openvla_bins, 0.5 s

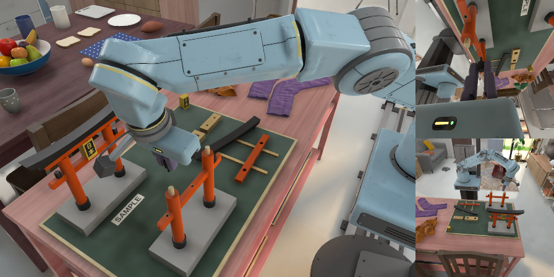R -78 38 552, 13 63 77, -85 -33 41, 12. Base. Camera 660, -3 -75 -66

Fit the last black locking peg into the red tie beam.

120 175 115 128 128 128 0 128 128 128
